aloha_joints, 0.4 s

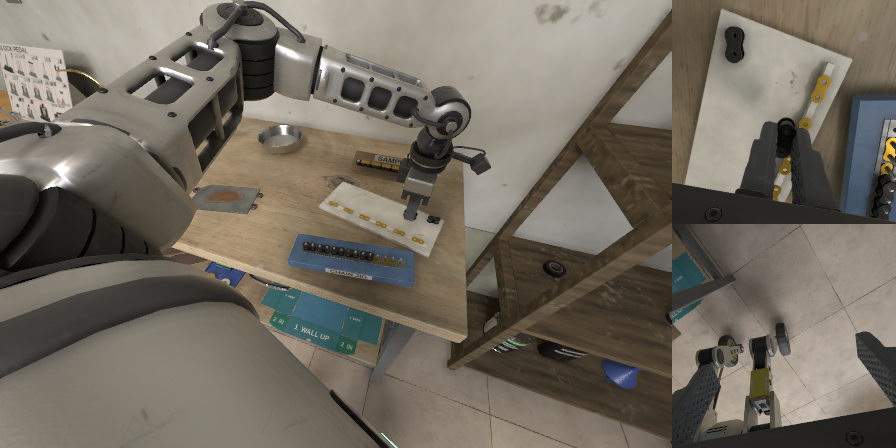R joints -25 127 35 114 -57 82 -140, 372 -279 235, 0 0 -100, 0 -100 0, 110. L joints 101 32 -112 90 -81 74 -22, 487 149 69, 1 0 -100, -97 -22 -1, 13. Torso joints 436. Base. Head 39 48. Camera 102 49 428, 53 42 -74, 62 -78 0
[1.758, 0.560, -1.947, 1.566, -1.411, 1.297, -0.391, 0.11, -0.429, 2.220, 0.620, 1.983, -0.997, 1.425, -2.436, 1.00, 0.436, 0.000, 0.000, 0.000, 0.674, 0.832]

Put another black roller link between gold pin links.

[1.837, 0.682, -2.009, 1.953, -1.470, 1.254, 0.010, 0.00, -0.428, 2.221, 0.620, 1.982, -0.996, 1.426, -2.436, 1.00, 0.435, 0.000, 0.000, 0.000, 0.674, 0.832]
